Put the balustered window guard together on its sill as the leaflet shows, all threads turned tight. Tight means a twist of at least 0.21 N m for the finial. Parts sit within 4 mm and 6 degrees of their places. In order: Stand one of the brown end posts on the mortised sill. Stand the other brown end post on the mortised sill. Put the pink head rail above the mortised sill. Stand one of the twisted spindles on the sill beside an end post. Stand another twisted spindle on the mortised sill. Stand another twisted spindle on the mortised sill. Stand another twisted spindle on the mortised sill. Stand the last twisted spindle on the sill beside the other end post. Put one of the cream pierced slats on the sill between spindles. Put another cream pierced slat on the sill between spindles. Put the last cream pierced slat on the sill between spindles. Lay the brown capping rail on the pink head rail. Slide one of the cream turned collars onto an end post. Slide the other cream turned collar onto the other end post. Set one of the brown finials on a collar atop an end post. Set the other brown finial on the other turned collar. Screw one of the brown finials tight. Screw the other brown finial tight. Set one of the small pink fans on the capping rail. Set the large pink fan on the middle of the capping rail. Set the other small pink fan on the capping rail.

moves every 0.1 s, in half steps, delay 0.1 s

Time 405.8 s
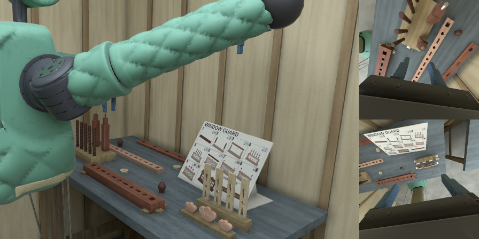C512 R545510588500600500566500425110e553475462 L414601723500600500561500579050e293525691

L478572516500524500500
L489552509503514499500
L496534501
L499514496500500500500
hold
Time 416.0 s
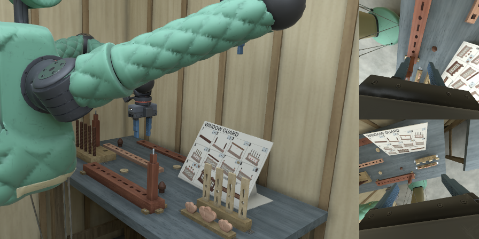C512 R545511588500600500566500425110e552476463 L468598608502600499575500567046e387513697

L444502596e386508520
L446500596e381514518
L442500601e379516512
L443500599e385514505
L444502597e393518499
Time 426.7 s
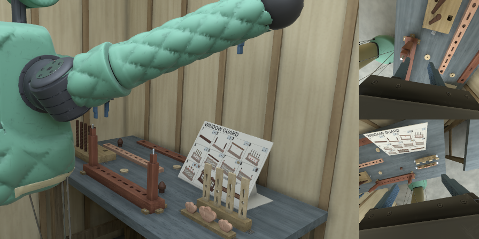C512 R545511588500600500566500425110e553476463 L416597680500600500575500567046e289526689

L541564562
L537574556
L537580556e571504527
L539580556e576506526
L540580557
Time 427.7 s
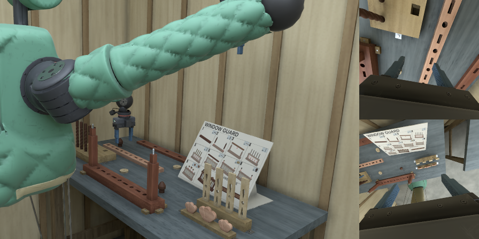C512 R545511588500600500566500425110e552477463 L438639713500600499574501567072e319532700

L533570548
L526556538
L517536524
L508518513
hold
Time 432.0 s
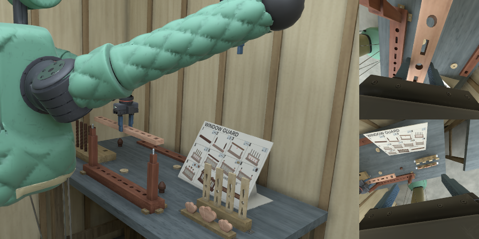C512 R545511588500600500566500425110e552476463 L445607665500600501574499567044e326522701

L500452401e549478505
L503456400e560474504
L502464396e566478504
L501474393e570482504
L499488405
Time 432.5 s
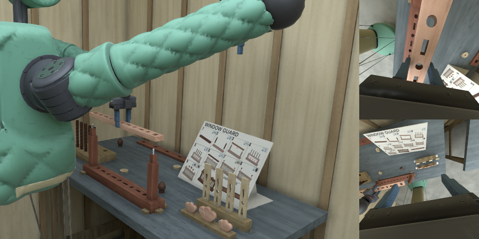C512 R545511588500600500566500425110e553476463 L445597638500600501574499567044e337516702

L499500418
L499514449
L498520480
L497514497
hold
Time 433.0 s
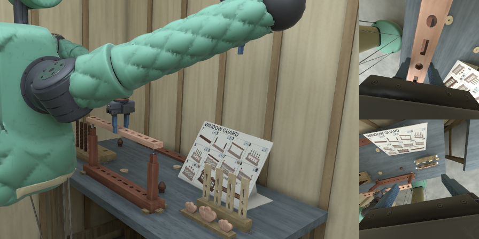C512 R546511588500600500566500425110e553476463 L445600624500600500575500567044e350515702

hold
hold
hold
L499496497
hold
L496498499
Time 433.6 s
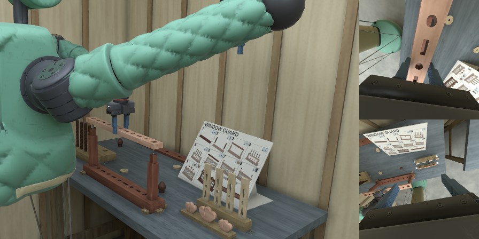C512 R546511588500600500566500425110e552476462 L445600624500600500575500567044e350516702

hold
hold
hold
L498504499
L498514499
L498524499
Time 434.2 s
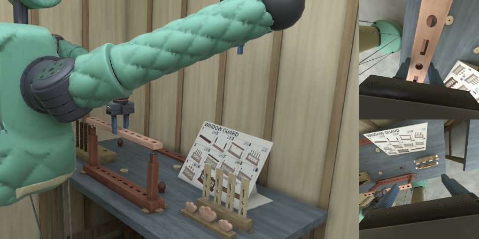C512 R545511588500600500566500425110e552476463 L445601624500600500575500567044e350516702

L499526497e514514502
L499520497e512510502
L499514497e510510501
L498516499e508514501
L498516499e508514501
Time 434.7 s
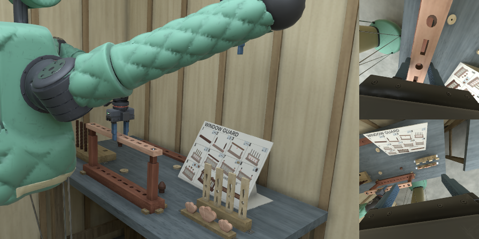C512 R545511588500600500566500425110e553476462 L445608624500600500575500567044e352519703

L499520497e510518501
L499522497e512514502
L498522499
L498518499
L499510497
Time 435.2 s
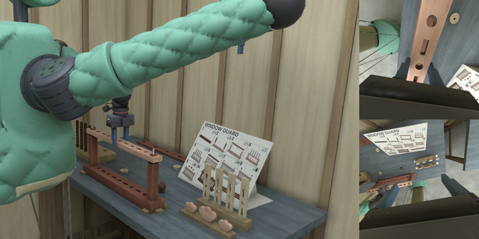C512 R545511588500600500566500425110e553475462 L445614625500600500575500567044e353523703

hold
hold
hold
L498500499500500500514
hold
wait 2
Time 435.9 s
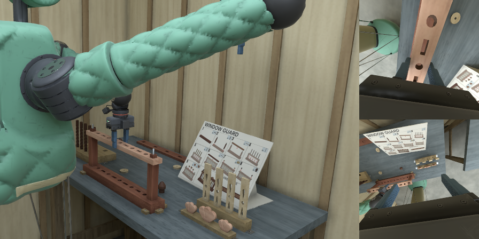C512 R545511588500600500566500425110e553476462 L445615624500600500574500567045e353524703

hold
hold
L499490497
L499478497
L494460504
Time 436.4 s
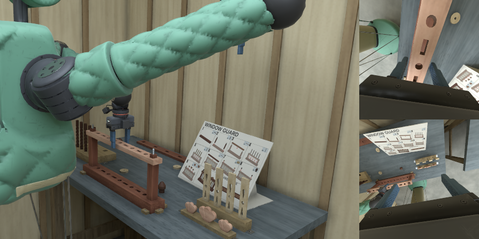C512 R545511588500600500566500425110e553476462 L445615625500600500574500567058e353524703

L489440515
L475438538e436472496
L460456567e403486494
L447474586500500500473e384502490
L445480592e385508486
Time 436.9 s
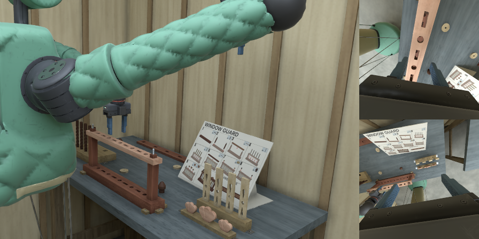C512 R546511587500600500566500425110e553476463 L439602635500600500574500567058e338518702

L445482592e390512482
L448482590e400514478
L449484589e416514475
L450482591
L448484590
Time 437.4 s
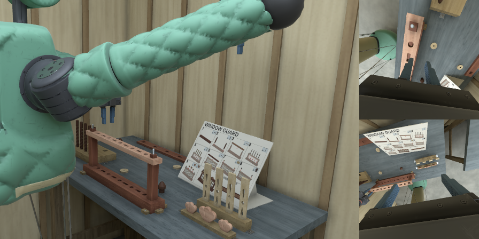C512 R545511588500600500566500425110e553476463 L424598661500600500574500567031e307521696

L446494590
L449506587
L452520585
L452536583
L453548580
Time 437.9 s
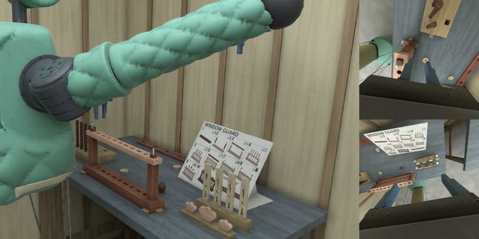C512 R545511588500600500566500425110e553476463 L411601685500600500575500567031e286528687

L458552571
L463548564e490506493
L469538551e499502497
L479524533
L489512515
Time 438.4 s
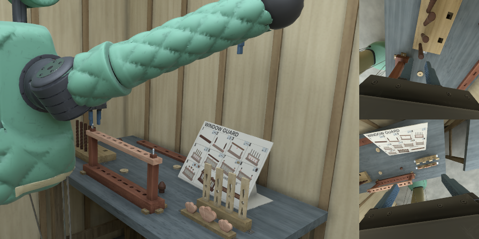C512 R545511588500600500566500425110e553476462 L400614704500600500574500567031e278532682

hold
hold
hold
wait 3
L501496496
hold
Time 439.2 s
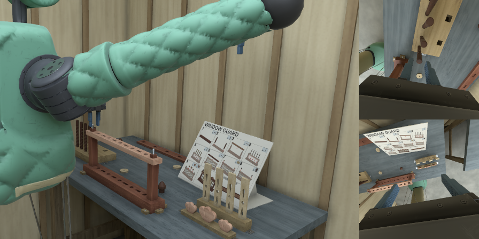C512 R545511588500600500566500425110e553476463 L400615705500600500574500567031e278532682

hold
hold
L499502497
L498510499
L498514499
L501512498
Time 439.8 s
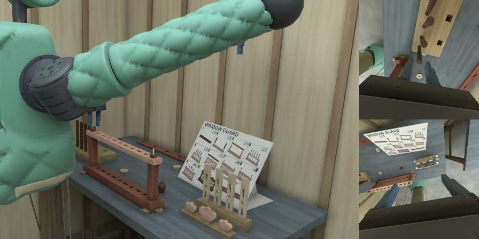C512 R545511588500600500566500425110e553476462 L400616705500600500574500567031e278532683

hold
hold
L499496497500500500470
hold
hold
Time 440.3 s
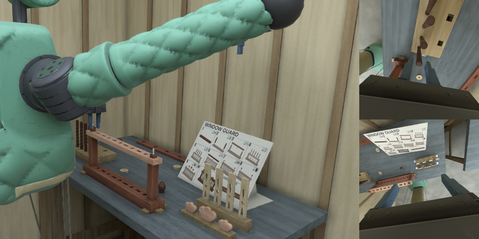C512 R545511588500600500566500425110e553476462 L400618705500600500574500567031e278532683

hold
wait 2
L499494496
L499484496
L499470496
L502444494
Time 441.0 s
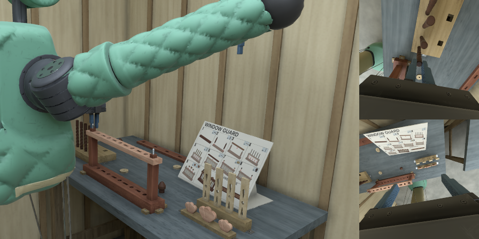C512 R545511588500600500566500425110e553476463 L400617705500600500574500567014e278532683

L506424487
L521418467
L534420446
L545428432e545472525
L549434425e550470529
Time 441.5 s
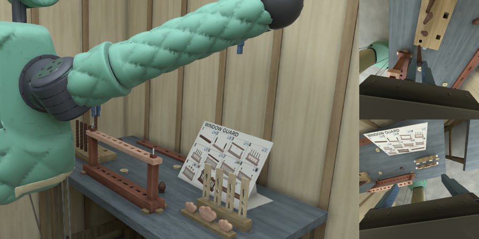C512 R545511588500600500566500425110e553476462 L404599698500600500574500567014e279530683

L547436425e556468528
L547436425
L548434423
L548436423
L547436425e571456527
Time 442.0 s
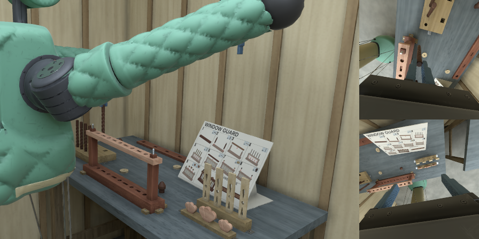C512 R545511588500600500566500425110e553476463 L417582679500600500574500567014e291522689

L550436424
L550436422
L548442423
L551450420e591450519
L555464413e604448517
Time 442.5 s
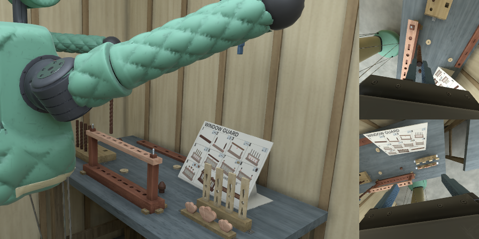C512 R545511588500600500566500425110e553476463 L430566659500600500574500567014e309510695

L556480411e609456514
L558490410e614462511
L559496408e620464507
L559498408e623468502
L559496408e625470496
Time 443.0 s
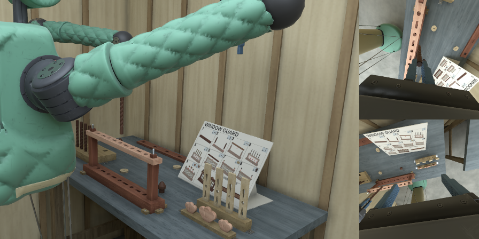C512 R545511588500600500566500425110e553476463 L446561635500600500574500567014e337497698

L557496409e623470489
L557498409e623474485
L557496407e627478478
L556496411e620480473
L556496411e620482465
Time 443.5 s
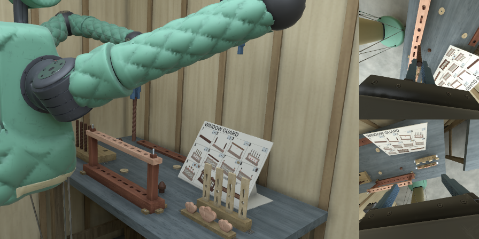C512 R546511588500600500566500425110e553476462 L464561608500600500574500567014e376486692

L552498418e610488464
L541502431e589498470
L524510457e558508483
L507516483
L496512499
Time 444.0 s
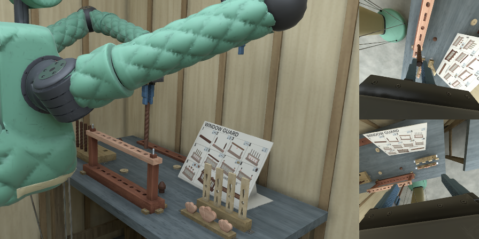C512 R546511587500600500566500425110e553476463 L475562591500600500574500567014e395483685

hold
hold
hold
hold
hold
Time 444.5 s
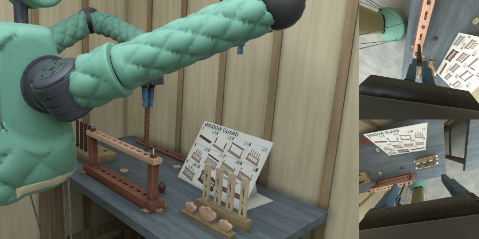C512 R545511588500600500566500425110e552476462 L475564591500600500575500567014e396484685

hold
L494498504
hold
hold
hold
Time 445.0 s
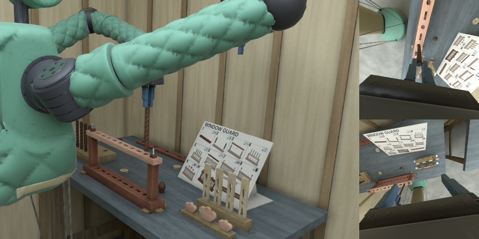C512 R546511587500600500566500425110e553476463 L475564591500600500575500567014e396484686

hold
L495504496
L493510496
L494514498
L496518501
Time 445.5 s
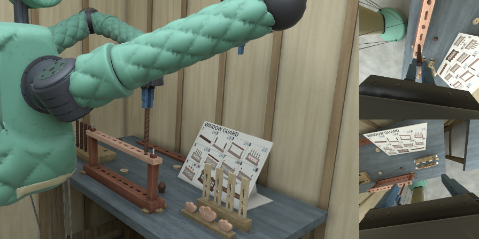C512 R546511587500600500566500425110e553476462 L475566591500600500575500567014e396485686

L496528501
L496538499
L496556499e520534504
L497574501e523544505
L497582501e525554506
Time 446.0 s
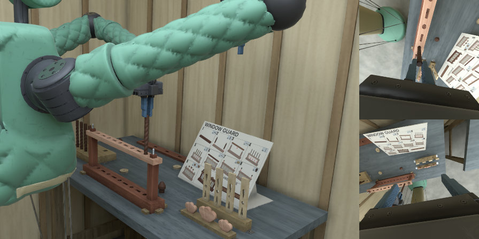C512 R546511587500600500566500425110e553476463 L475578591500600500575500567014e401492687

L496582501e526556504
L496582501e523556505
L496582499e523556505
L496572499
L496558501
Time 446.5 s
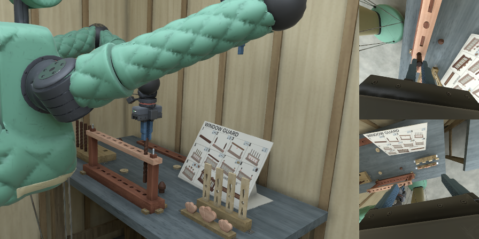C512 R546511588500600500566500425110e553476463 L475599591500600500575500567014e406503688

L497540501
L498524499
L496514499
L496510499
L498506499
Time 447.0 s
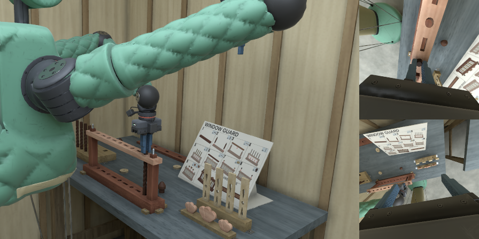C512 R546511587500600500566500425110e552476462 L475610591500600500575500567014e408510688

hold
hold
hold
L496496501500500500516
hold
hold
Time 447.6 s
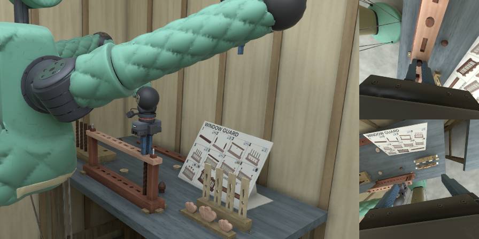C512 R546511587500600500566500425110e552476463 L475611591500600500575500567014e409511688

hold
L498492499
L496480501
L487470515e477484507
L470468541e443480522
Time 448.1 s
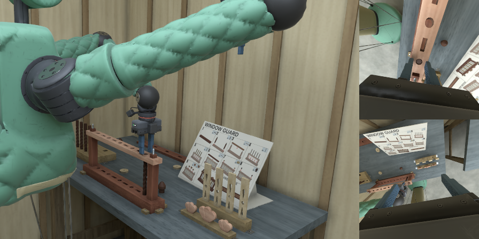C512 R546511587500600500566500425110e552476463 L475609591500600500574500567030e408510688

L453474563e414488533
L441484580
L435492591
L435496591e378510532
L438496587e381508525
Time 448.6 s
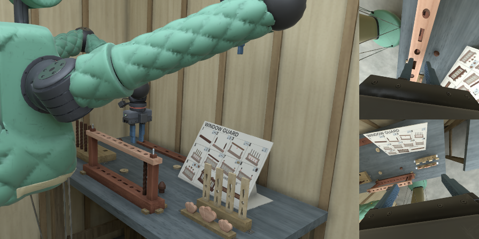C512 R545511588500600500566500425110e552476463 L463604608500600500575500567030e383507697

L438496589e376510519
L438496589e376512513
L438494589
L438494589
L438496589e379522497
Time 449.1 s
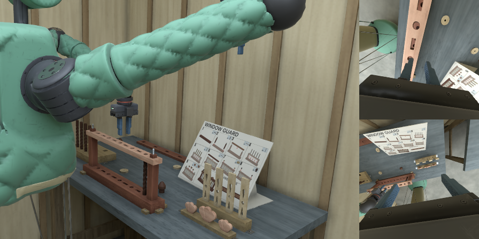C512 R546511587500600500566500425110e553476462 L446603633500600500575500567030e347509701

L438496589e392520489
L438494589e396522483
L438494587e399524480
L438494587e409526477
L440496588e411526476
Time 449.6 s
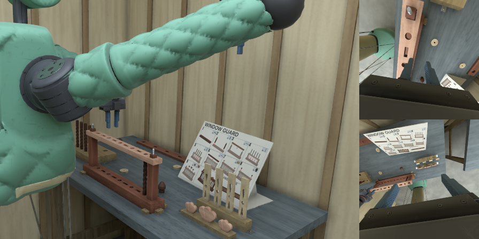C512 R545511588500600500566500425110e553476463 L428602660500600499575500567030e307517695

L439500585e424528474
L438504587e429528473
L440508588e439528474
L440512588e449526475
L441516586e455524477
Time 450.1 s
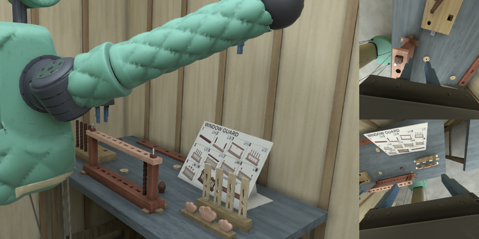C512 R545511588500600500566500425110e553476463 L413604682500600499575500567030e289524688

L441514586e457522478
L439514585e462520480
L443518578
L450520570
L463522551
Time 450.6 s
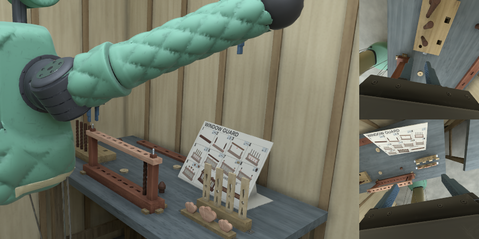C512 R545511588500600500566500425110e553476463 L397609706500600500575500567030e275531680

L481522526
L496518505
hold
hold
hold
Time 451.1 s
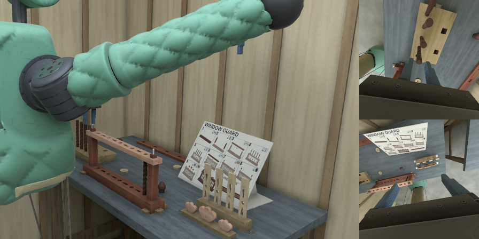C512 R545511588500600500566500425110e553476462 L392615714500600500574500567030e273532679

hold
L499496497
hold
L501496496
hold
hold
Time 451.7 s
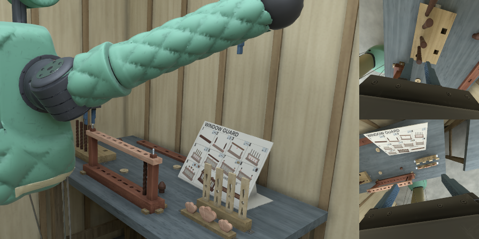C512 R545511588500600500566500425110e553476463 L392614713500600500574500567030e273532679

hold
L499502496
L499508496
L499512497
L501512498
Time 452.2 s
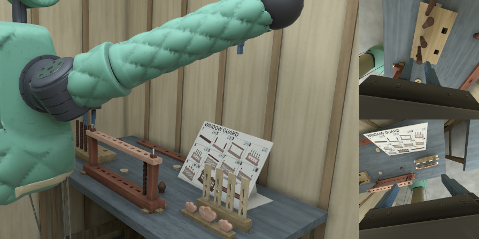C512 R545511588500600500566500425110e553476462 L392616713500600500574500567030e273532679

L501508496
L499500496
hold
L499496497500500500470
hold
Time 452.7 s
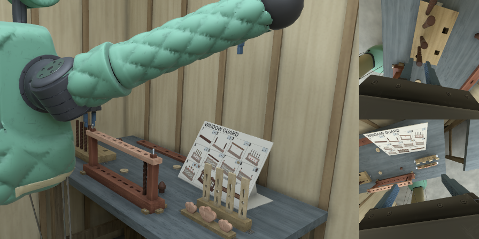C512 R545511588500600500566500425110e553476462 L392618713500600500574500567030e273533679

hold
hold
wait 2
L499494497
L499484497
L501468496
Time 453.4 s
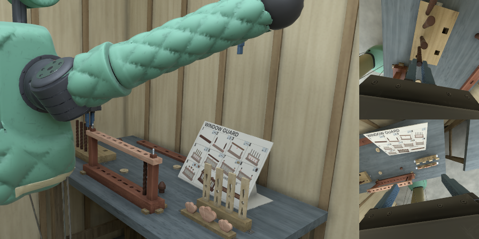C512 R545511588500600500566500425110e553476463 L392617713500600500574500567014e273533679

L502444492
L506422487
L519414466
L532418445
L543424432
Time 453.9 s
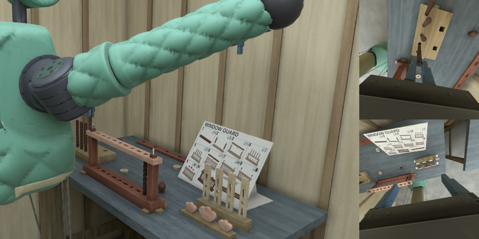C512 R545511588500600500566500425110e553476462 L394603710500600500574500567014e272532679

L546428429
L547430427
L545432426e546466527
L545432424e550462529
L545430424e558458529
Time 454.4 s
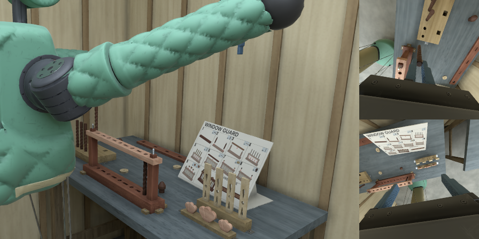C512 R545511588500600500566500425110e553476463 L406584692500600500574500567014e280526683

L547430425e560456530
L547430425e567450528
L548438423
L552446418
L553464412
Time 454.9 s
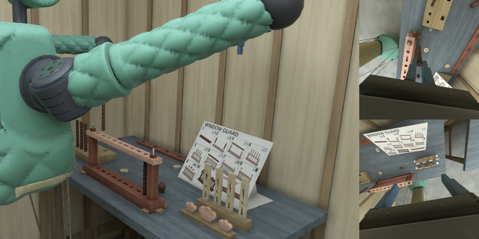C512 R545511588500600500566500425110e553476463 L419566672500600500574500567014e294514690

L555480408e593452526
L557488407e602448522
L560492406e609450520
L560496406e615454516
L558498405e618458511
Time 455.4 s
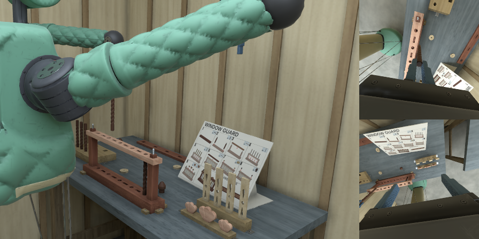C512 R545511588500600500566500425110e553476463 L434561648500600500574500567014e318501695

L558496403e624460506
L557496407e624462500
L557496407e626464494
L557498409e628468488
L552498416e619474483
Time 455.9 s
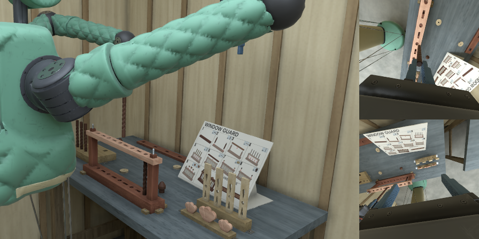C512 R546511588500600500566500425110e553476463 L450561623500600500574500567014e349489696

L542502427e602486482
L525510454e566500490
L509516480
L497512497
hold
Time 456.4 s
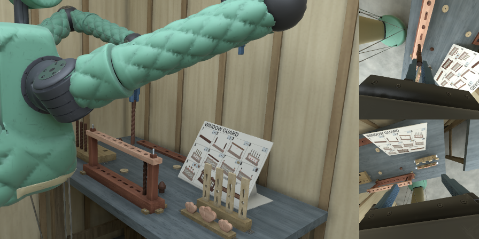C512 R546511587500600500566500425110e553476463 L460563607500600500574500567014e370484692

hold
hold
L498504499
L498510499
L497514501
